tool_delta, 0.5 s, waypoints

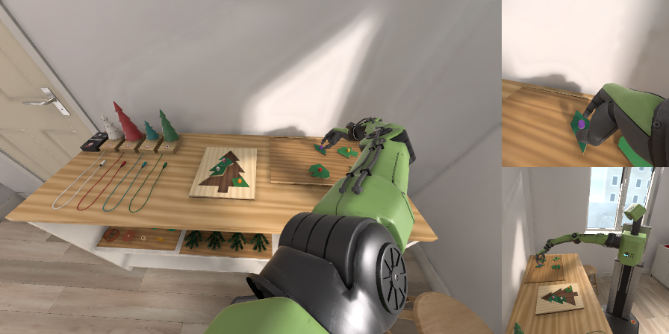R 362 516 653, -50 86 3, 10 2 99, 15, tips 15 26 124, 15 68 125, 6 43 74, -10 40 66. Base. Head -49 46. Camera 563, 0 72 70, 100 0 0

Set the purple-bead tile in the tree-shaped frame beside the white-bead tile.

R497504514497499501501t500501500i500500500m500500499r500500500 B500500500
